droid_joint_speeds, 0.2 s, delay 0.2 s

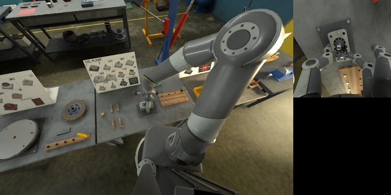R joints 17 27 56 134 -50 42 50, 372 204 83, 0 0 -100, 99 13 0, 29, tips 0 -28 175, 30 94 176, 0 24 178, -30 96 176. Torso joints 759. Base. Head 8 60. Camera 6 166 791, 50 7 -87, 14 -99 0

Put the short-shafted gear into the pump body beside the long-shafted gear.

[-0.04, 0.02, -0.04, 0.00, -0.03, -0.02, 0.03, 0.91, 0.000, 0.000, 0.000, 0.000, 0.000, 0.000, 0.000, 0.000, 0.000, 0.000, 0.000, 0.000, 0.000, 0.000, 0.000, 0.00, 0.00, 0.00]
